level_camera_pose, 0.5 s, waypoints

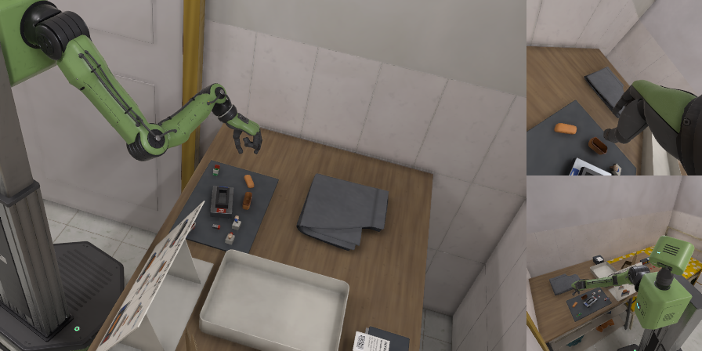R 77 1127 1354, 12 98 -18, 99 -13 -5, 21, tips 15 22 125, 15 71 125, 7 44 74, -10 40 66. Camera 1312, 7 67 74, 99 -11 0
R519782589512598482599487495021t500500500i500500500m500500500r500500500

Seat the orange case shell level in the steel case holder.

R524800567506597475598489483021
